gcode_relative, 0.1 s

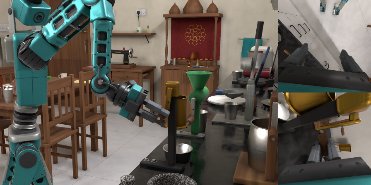R 372 -582 193, 78 -44 -45, 33 -33 89, 21. L 344 -43 406, 0 0 -100, 0 100 0, 94. Camera -43 -1416 456, 37 91 -20, 93 -38 -1

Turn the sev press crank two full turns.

T1 G91 G1 X-0.3 Y-0.2 Z1.2 A0.0 B0.0 C0.0 S0.2
